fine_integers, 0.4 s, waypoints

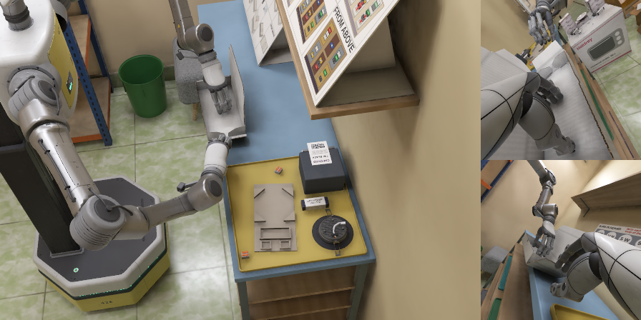R 544 -220 857, 22 62 -76, 24 72 65, 29, tips 15 29 135, 25 73 136, 6 75 135, -11 75 131. L 567 58 817, 11 0 -99, -19 98 -2, 80, tips 11 -2 134, 25 -99 135, 6 -99 135, -11 -99 131. Base. Camera 527 -1346 2170, 5 64 -77, 99 -14 -6
54441,-22005,85662,4637,27971,10368,2929,1491,2856,13451,2450,7345,13559,617,7465,13522,-1142,7524,13124,56654,5799,81701,-2977,30186,-112,8041,1070,-244,13393,2509,-9949,13501,649,-9861,13546,-1143,-9875,13125,0,0,0

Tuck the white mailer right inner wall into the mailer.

54406,-21968,85548,4228,28272,10360,2474,1509,2968,13350,2450,7147,13559,616,7212,13525,-1141,7263,13125,56652,5835,81207,-2980,30205,-326,7874,1055,-380,13417,2509,-9849,13601,643,-9798,13547,-1139,-9893,13124,16,-3,7
